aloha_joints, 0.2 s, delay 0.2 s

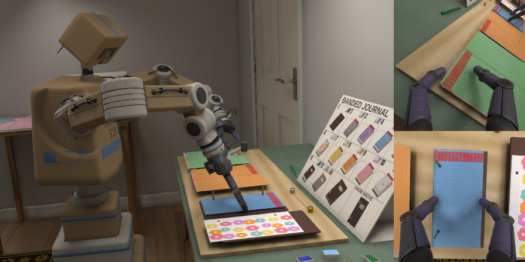R joints 126 60 -121 114 -66 -7 -129, 462 -385 35, 40 0 -91, 0 -100 0, 82, tips 0 -51 146, 0 48 147. L joints 107 34 -124 82 -11 29 -160, 547 111 40, 22 -76 -62, -80 -50 34, 55, tips 0 36 146, 0 -35 146. Torso joints 337. Base. Camera 266 -1430 465, 9 97 -22, 99 -10 -6
[1.859, 0.599, -2.157, 1.424, -0.188, 0.502, -2.800, 0.43, 0.000, 0.036, 0.146, 0.000, -0.035, 0.146, 2.200, 1.044, -2.107, 1.985, -1.150, -0.114, -2.247, 0.65, 0.000, -0.051, 0.146, 0.000, 0.048, 0.147, 0.337, 0.000, 0.000, 0.000]

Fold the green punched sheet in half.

[1.855, 0.599, -2.157, 1.422, -0.185, 0.501, -2.802, 0.43, 0.000, 0.036, 0.146, 0.000, -0.035, 0.146, 2.237, 1.009, -2.061, 2.062, -1.184, -0.117, -2.161, 0.72, 0.000, -0.054, 0.146, 0.000, 0.053, 0.147, 0.337, 0.000, 0.000, 0.000]
